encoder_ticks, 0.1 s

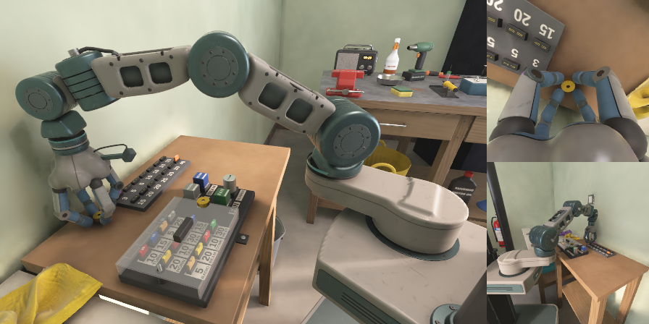R joints -8 -42 52 53 0 74 -51, 553 421 18, 0 0 -100, -20 98 0, 28, tips 0 -23 157, 24 0 157, 0 24 157, -23 0 157. Torso joints 528. Base. Camera 20 482 387, 63 -60 -50, -69 -72 -2
1954,1569,2644,2652,2047,2895,1464,28,0,-23,157,24,0,157,0,24,157,-23,0,157,528,0,0,2048

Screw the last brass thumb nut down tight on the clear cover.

1954,1569,2644,2652,2046,2895,1464,21,0,-18,157,20,0,157,0,21,157,-18,0,157,528,0,0,2048
